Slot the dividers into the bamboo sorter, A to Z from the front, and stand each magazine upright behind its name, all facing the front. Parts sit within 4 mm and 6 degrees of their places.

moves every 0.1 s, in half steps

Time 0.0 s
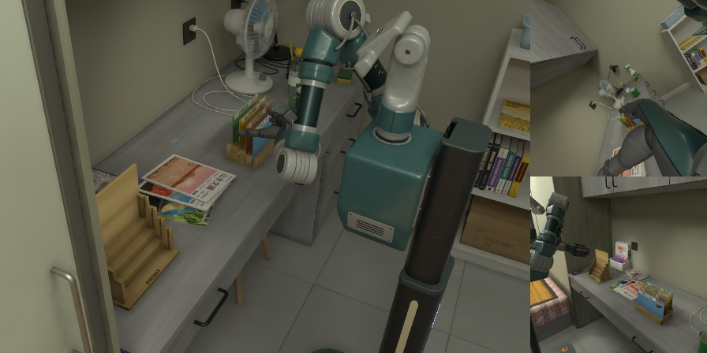C536 R502666537424517563564502577096t515488623i521606624m504606625r487607622l472604602e540594526

R501500499
hold
Ri501500500r500489501l500498501
Ri502500500m501500500r500458494l502476507
Rm502500500r502436467l506446496
Rm502500500r503447447l507438468
Ri501500500r502475452l504460454
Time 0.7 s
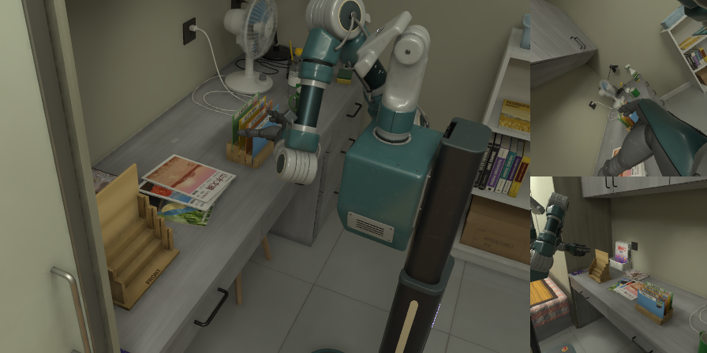C536 R502666537424517563564502577096t515488623i523606624m506606625r489544593l477552599e539594526

Rl502486464
hold
Ri500498501r500500497l501501493
R501496499t500506501i500491501m500494500
R501492499t500511501i500486501m500488500e496502516
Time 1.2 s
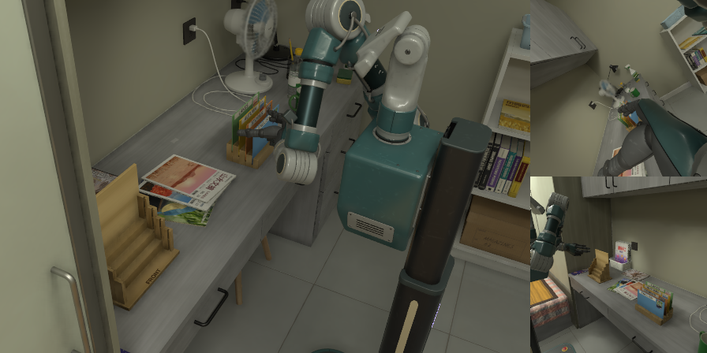C536 R502666537424517563564502577096t515489623i524603625m506605625r490540566l479539560e540594526

Rt500511501i500488500m500488500e493504518
R501496499t500512500i500490499m500488500
Rt500513500i500489500m500488500
Rt500513500i500488500m500488500
R503500497t500513500i500487500m500488500
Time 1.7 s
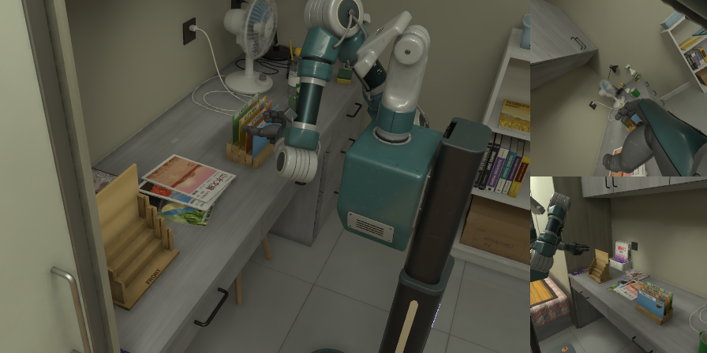C536 R502665537424517563564502577061t515508624i523582625m506585625r490540566l479539559e539595529

Rt500512500i500488500m500488500
Rt500510500i500488500m500488500
R503500497t500509500i500488500m500488500
Rt500509500i500490500m500488500
Rt500510500i500495500m500495500
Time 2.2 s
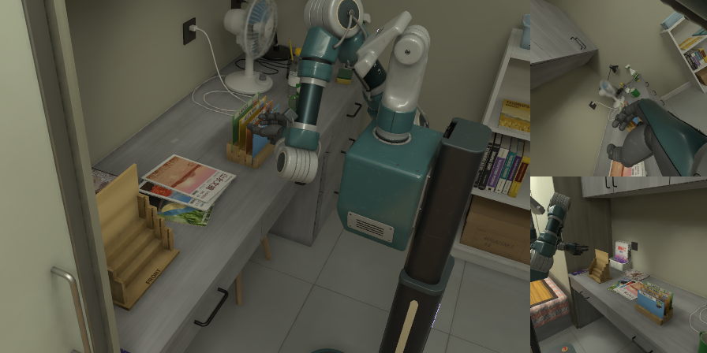C536 R502665536424517563564502577027t515524624i524564625m506567626r490540566l479539559e539595529

Rt500509500i500497500m500495500
Rt500504499i500496499m500497499
Rt501515495i499490497m500489496r500501498l500500498
Rt500501500i500499500m500499500r500500501l500499500
R501492499t501512497i499496499m500495498r500500499l500500499e499492501
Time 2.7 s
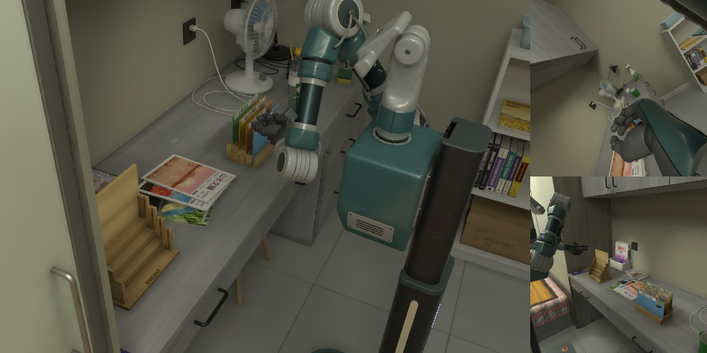C536 R502665536424517563564502577003t516538622i523556624m506557623r490540565l478539558e539595529

R501478499t499494503i501505502m500503502r500500501l500500501e499478501
R503462497m500502501e500464500
R503450497t499493502r500500501e503454503
R501444499e506450506
R501448499e504452504
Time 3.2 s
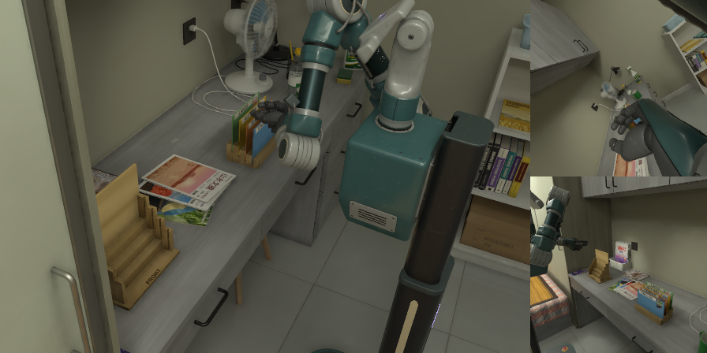C536 R502655536424517563564502577013t515533624i524560626m506561625r490540566l478539559e540586529

R501454499e500456500
R501454499e500456500
R501456499e500456500
R501458499e500458500
R503460497e497460500
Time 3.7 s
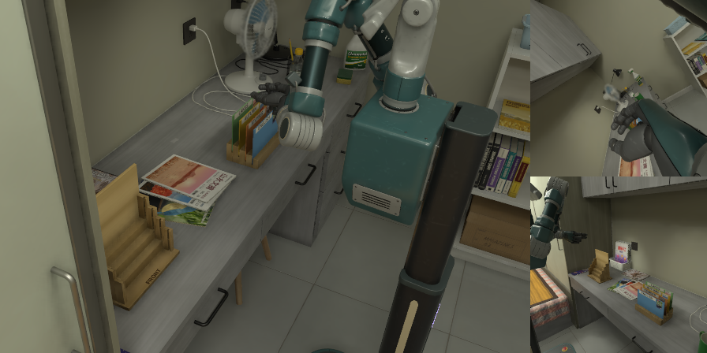C536 R502644536424517563564502577013t515533624i524560626m506561625r490540566l478539559e540574529

R501458499e497458500
R501456499e500456500
R501458499e499456499
R503466497e493462496
R503480497e491476494
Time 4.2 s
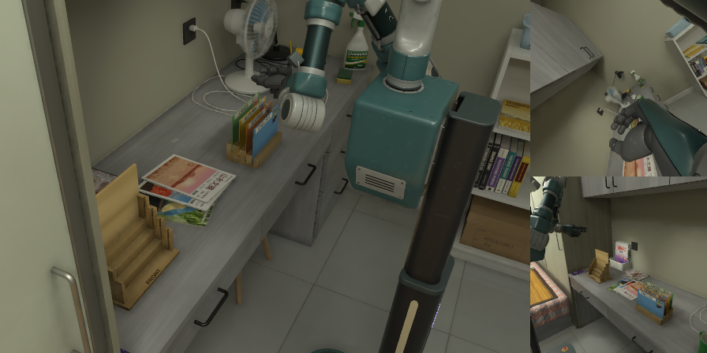C536 R502633536424517563564502577013t515533624i524560626m506561625r490540566l478539559e539564529

Re494490497
R501500499
hold
hold
hold
B503503506
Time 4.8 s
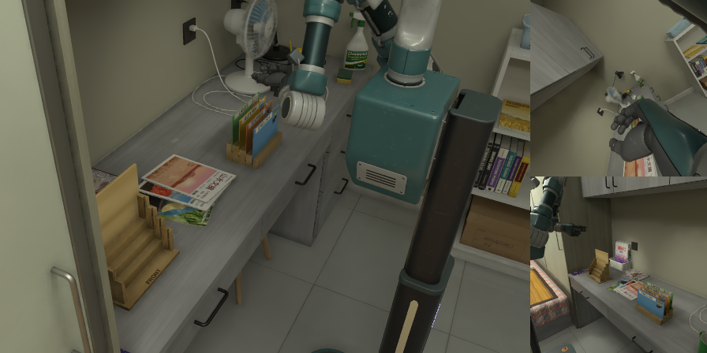C536 R502633537424517563564502577013t515533624i524560626m506561625r490540566l478539559e539563529

B510510521
B519520540
B525528555
B528530560
R496500496 B525527555
